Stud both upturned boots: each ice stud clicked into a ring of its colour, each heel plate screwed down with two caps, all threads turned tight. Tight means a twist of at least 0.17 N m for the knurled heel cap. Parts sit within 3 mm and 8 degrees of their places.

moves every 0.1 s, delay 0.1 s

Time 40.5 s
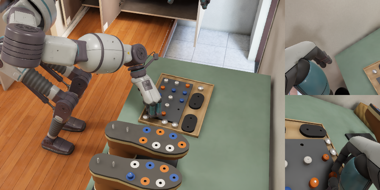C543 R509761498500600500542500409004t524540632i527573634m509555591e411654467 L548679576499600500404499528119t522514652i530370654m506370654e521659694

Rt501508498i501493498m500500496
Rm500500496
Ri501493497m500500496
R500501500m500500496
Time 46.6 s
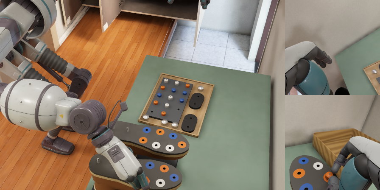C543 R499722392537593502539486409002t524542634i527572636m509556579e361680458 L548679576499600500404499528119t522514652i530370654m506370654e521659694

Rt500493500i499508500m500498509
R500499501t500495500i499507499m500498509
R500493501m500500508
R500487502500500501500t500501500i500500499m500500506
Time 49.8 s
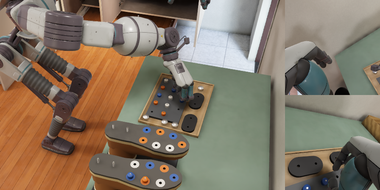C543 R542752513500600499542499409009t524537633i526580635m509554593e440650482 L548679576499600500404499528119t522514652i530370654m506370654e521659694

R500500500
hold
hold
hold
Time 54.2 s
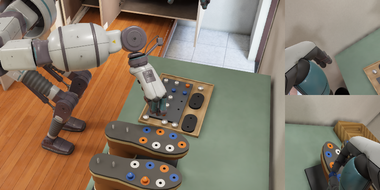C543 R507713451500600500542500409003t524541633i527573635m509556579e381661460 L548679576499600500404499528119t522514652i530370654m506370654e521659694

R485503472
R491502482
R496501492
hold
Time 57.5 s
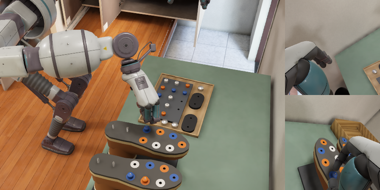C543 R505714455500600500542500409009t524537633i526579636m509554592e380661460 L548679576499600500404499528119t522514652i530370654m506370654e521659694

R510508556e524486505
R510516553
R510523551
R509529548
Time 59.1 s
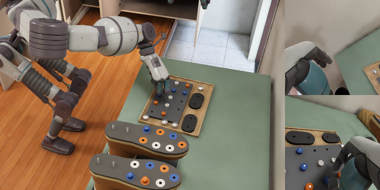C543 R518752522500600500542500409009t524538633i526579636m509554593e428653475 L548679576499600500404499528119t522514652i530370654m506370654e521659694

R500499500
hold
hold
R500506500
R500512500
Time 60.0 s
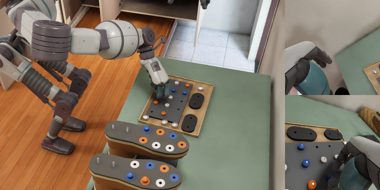C543 R518759522500600500542500409009t524538633i526578636m509554593e431656475 L548679576499600500404499528119t522514652i530370654m506370654e521659694

R500505500t500504500i501495500
Rt500498500
Rt501501499i501497498m500500499
Rt501504498i501495497m500500496
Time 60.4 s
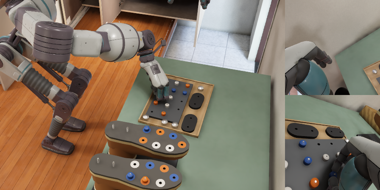C543 R518761522500600500542500409005t524539633i527574636m509554593e431656475 L548679576499600500404499528119t522514652i530370654m506370654e521659694

Rt501508496i501493496
Ri501494497m500500496
Rt501508497i501493497m500500496
Rm500500496
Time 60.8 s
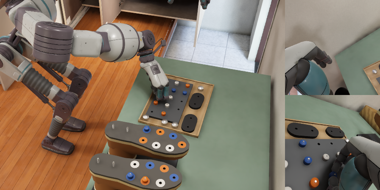C543 R518761522500600500542500409003t524541632i527573635m509555588e431656475 L548679576499600500404499528119t522514652i530370654m506370654e521659694

Rm500500496
Rm500500496
hold
Rm500500496
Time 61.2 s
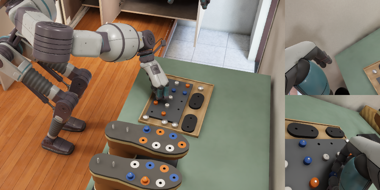C543 R518761522500600500542500409003t524541632i527573635m509555583e431656475 L548679576499600500404499528119t522514652i530370654m506370654e521659694

hold
hold
R500495500m500501498
R500489499e495498498
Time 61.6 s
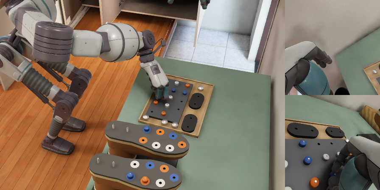C543 R518761522500600500542500409003t524541632i527573635m509555580e431656475 L548679576499600500404499528119t522514652i530370654m506370654e521659694

R500479497e491496497
R501470492
R502465478
R503464464
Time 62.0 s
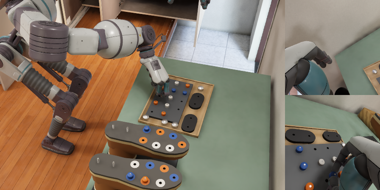C543 R518751519500600500542500409003t524541632i527573635m509556578e425653473 L548679576499600500404499528119t522514652i530370654m506370654e521659694

R503465457
R503465455
R503465455
R504464455e472501491
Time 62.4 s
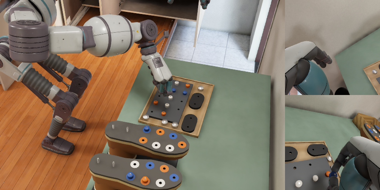C543 R520736501500600500542500409003t524541632i527573635m509556578e410651468 L548679576499600500404499528119t522514652i530370654m506370654e521659694

R504464456e477502493
R504465456
R504467454
R504472451
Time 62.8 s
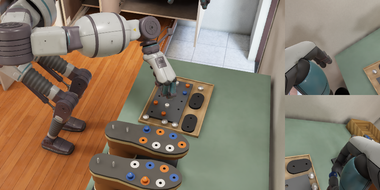C543 R521721482500600500542501409003t524541632i527573635m509556578e401651466 L548679576499600500404499528119t522514652i530370654m506370654e521659694

R505479448
R505486446
R505494444e493511495
R505500444
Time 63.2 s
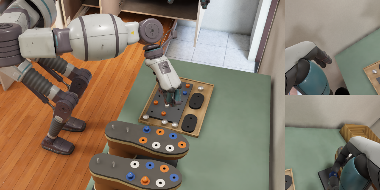C543 R523712460499600501542501409003t524541632i527573635m509556578e397653464 L548679576499600500404499528119t522514652i530370654m506370654e521659694

R505504448
R504503454
R503503466
R502503479
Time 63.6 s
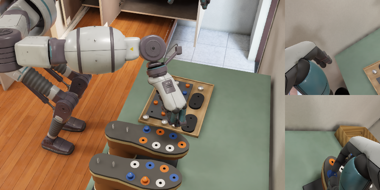C543 R524713439499600501542501409003t524541632i527573635m509556578e397655463 L548679576499600500404499528119t522514652i530370654m506370654e521659694

R501502491
hold
hold
hold
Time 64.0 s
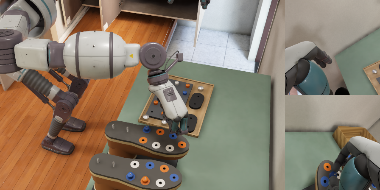C543 R525714435500600500542500409003t524541632i527573635m509556578e397656463 L548679576499600500404499528119t522514652i530370654m506370654e521659694

R500504500
R500509500
R500515500
R501517500
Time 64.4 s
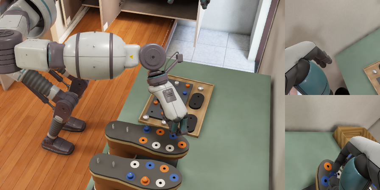C543 R525716435500600500542500409003t524541632i527573635m509556578e397657463 L548679576499600500404499528119t522514652i530370654m506370654e521659694

R501516500
R500512500
R500509500
R500507500
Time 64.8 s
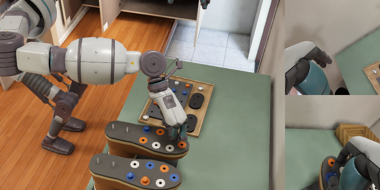C543 R525722435500600500542500409003t524541632i527573635m509556578e397658463 L548679576499600500404499528119t522514652i530370654m506370654e521659694

hold
hold
hold
Rt501505498i501494497
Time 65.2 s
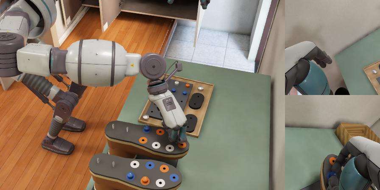C543 R525724435500600500542500409003t524541632i527573635m509556578e397658463 L548679576499600500404499528119t522514652i530370654m506370654e521659694

R500499500t500502499i500498499
Rt500499500i500501500
hold
Rt500499500i500501500
Rt500499500i500501500
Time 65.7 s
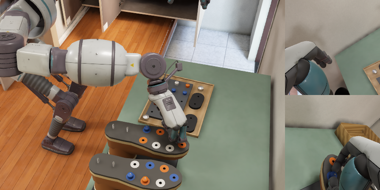C543 R525724435500600500542500409005t524540633i527575635m509556578e397658463 L548679576499600500404499528119t522514652i530370654m506370654e521659694

R500500501t500497500i499503500
R499499501t500495500i499506499m500499504
R499494501i499505500m500500507
R499487502t501500500i500501500m500501508
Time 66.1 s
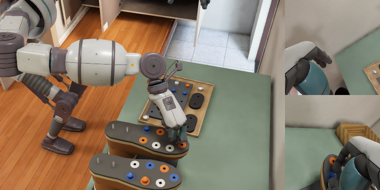C543 R524723435500600500542500409011t524536632i526579635m509555580e397658463 L548679576499600500404499528119t522514652i530370654m506370654e521659694

R499479511t500502501m500500508
R497477523i500499500m500499506
R494483538m500499505e495494501
R492492549m500499503e496497500
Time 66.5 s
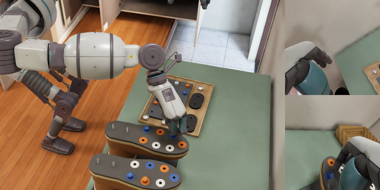C543 R524715442500600500542500409010t524537633i526579635m509555590e395655463 L548679576499600500404499528119t522514652i530370654m506370654e521659694

R492500554m500500502
R492504555
R492512554
R492519552
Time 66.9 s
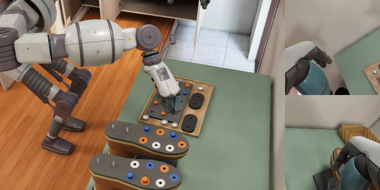C543 R520715465501600499542499409009t524537634i526579635m509554592e396653464 L548679576499600500404499528119t522514652i530370654m506370654e521659694

R493527548
R494533544e515504502
R494537541
R494539540
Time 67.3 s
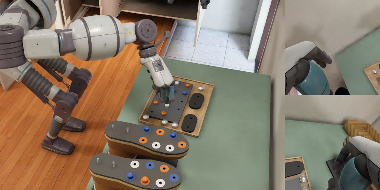C543 R518727485500600499542499409009t524537634i526579635m509554592e401654465 L548679576499600500404499528119t522514652i530370654m506370654e521659694

R494539540
R494538539
R494536536
R495532532
